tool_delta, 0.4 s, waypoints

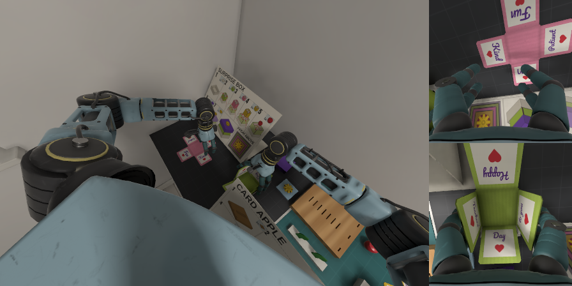R 157 590 206, -25 96 -15, -52 0 85, 112, tips 19 -66 131, 19 66 131, -19 66 131, -19 -65 131. L -38 592 365, -1 100 -7, -35 7 94, 66, tips 19 41 131, 19 -41 131, -19 -41 131, -19 41 131. Base. Camera 665, 0 84 54, 100 0 0

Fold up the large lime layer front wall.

R500500500500500500499t500500500i500500500m500501500r500500500 L526371529519504555501t500500500i500499500m500500500r500500500 B500500500
